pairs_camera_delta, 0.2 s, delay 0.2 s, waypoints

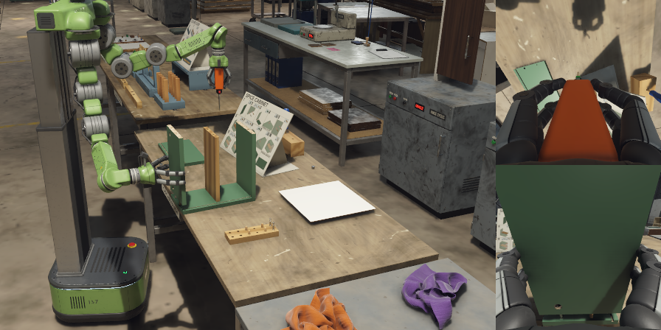R -267 16 2121, 92 -16 36, 39 36 -85, 126, tips 19 -85 139, 18 86 139, -18 86 139, -18 -86 138. L -140 -389 2728, 0 92 39, 100 -4 8, 35, tips 19 25 145, 18 -26 146, -18 -25 146, -18 26 146. Base. Camera 988, 0 -92 -39

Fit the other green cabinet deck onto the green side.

R: position x=-1 y=+3 z=+1 rotation rx=-0.1 ry=-0.2 rz=-0.1 thumb thumb_x=+0 thumb_y=+34 thumb_z=+10 index index_x=+0 index_y=-48 index_z=+11 middle middle_x=+0 middle_y=-52 middle_z=+11 ring ring_x=+0 ring_y=+53 ring_z=+11 | L: position x=+0 y=-1 z=+0 grip=-15 thumb thumb_x=+0 thumb_y=-31 thumb_z=-15 index index_x=+1 index_y=+44 index_z=-23 middle middle_x=+1 middle_y=+43 middle_z=-23 ring ring_x=+1 ring_y=-43 ring_z=-22 | base forward=+0 left=+0 turn_left=+0.0
